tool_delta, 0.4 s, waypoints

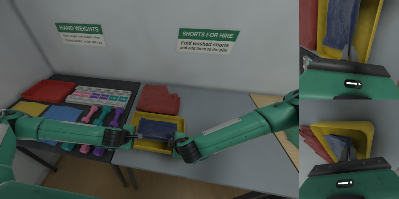R 121 612 321, -11 80 58, -14 57 -81, 8. L -63 614 353, 42 78 47, -14 56 -81, 7. Base. Head 9 43. Camera 1453, 0 69 73, 100 0 0

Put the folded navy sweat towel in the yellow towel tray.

R501495500500501500524 L499495500500499500525 B500500500
